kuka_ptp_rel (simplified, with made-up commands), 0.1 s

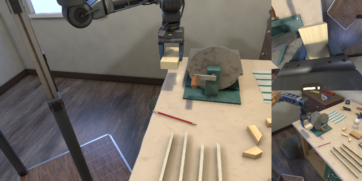R joints -3 93 85 121 85 93 17, 578 -352 142, 0 0 -100, -70 71 0, 69. Torso joints 338. Camera 107 -1017 548, 33 75 -57, 88 -46 -11

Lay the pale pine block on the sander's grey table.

PTP_REL {A1 -1.08, A2 -0.06, A3 0.00, A4 -0.56, A5 0.09, A6 0.07, A7 1.65}
GRIP(59.8)
